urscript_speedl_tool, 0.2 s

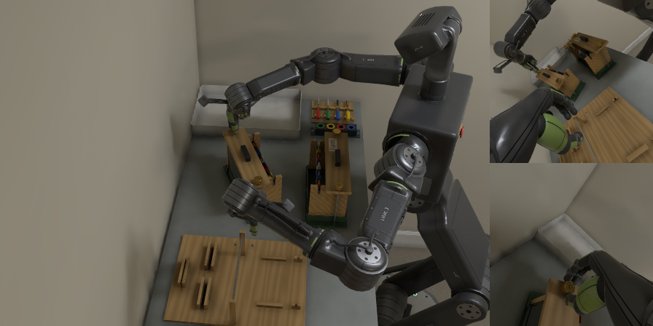R -44 1217 1527, 0 100 0, -3 0 100, 16, tips 10 30 124, 24 60 125, 6 63 125, -10 43 56, -22 42 51. L 20 1145 1048, 0 100 -1, -21 -1 -98, 31, tips 15 -24 124, 23 -70 125, 6 -69 125, -10 -40 66, -21 -39 59. Base. Camera 1390, -1 67 74, 100 1 0

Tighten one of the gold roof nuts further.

speedl(in_tool([0.000, 0.000, 0.000, 0.00, 0.00, 0.00]), a=5) # right
rq_move(198) # right
set_thumb([-0.015, -0.052, 0.010]) # right
set_index([0.004, 0.032, 0.005]) # right
set_middle([0.001, 0.033, 0.007]) # right
set_ring([0.000, 0.000, 0.000]) # right
set_little([0.000, 0.000, 0.000]) # right
speedl(in_tool([0.000, 0.000, 0.000, 0.00, 0.00, 0.00]), a=5) # left
rq_move(174) # left
set_thumb([0.000, 0.000, 0.000]) # left
set_index([0.000, 0.000, 0.000]) # left
set_middle([0.000, 0.000, 0.000]) # left
set_ring([0.000, 0.000, 0.000]) # left
set_little([0.000, 0.000, 0.000]) # left
set_base([0.000, 0.000, 0.00])
